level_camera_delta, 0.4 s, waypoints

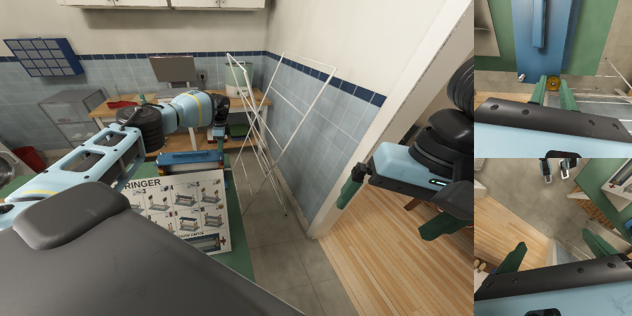R 246 246 143, 0 100 0, -89 0 46, 110. L -77 441 606, -2 100 -2, 1 2 100, 25. Base. Head 27 40. Camera 1439, 0 64 77, 100 0 0

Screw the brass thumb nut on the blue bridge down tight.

R500500500 L500500501498598498492 B500500500
